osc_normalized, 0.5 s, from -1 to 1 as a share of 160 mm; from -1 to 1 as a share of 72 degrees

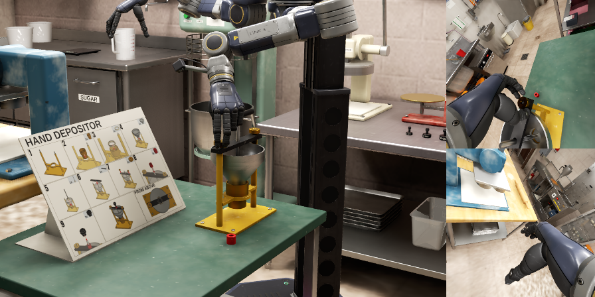R 484 -238 1197, 0 0 -100, 100 0 0, 96, tips 15 -12 123, 21 106 124, 4 106 125, -13 107 122, -28 104 102. L 364 496 1011, 1 0 -100, -7 -100 0, 31, tips 16 -23 124, 24 -69 125, 6 -69 125, -10 -42 59, -22 -40 53. Base. Camera 764 2041 1419, -25 -93 -26, -97 26 0

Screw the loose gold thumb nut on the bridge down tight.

[0.000, 0.003, 0.001, 0.000, 0.000, 0.000, -1.00, 0.000, 0.000, 0.000, 0.000, 0.000, 0.000, 0.000, 0.000, 0.000, 0.000, 0.000, 0.000, 0.000, 0.000, 0.000, -0.002, 0.001, -0.002, 0.003, 0.007, 0.576, 0.46, -0.004, -0.023, 0.000, 0.000, 0.008, -0.001, 0.006, 0.014, 0.000, 0.001, 0.008, 0.034, -0.004, -0.002, 0.034, 0.000, 0.000, 0.000]
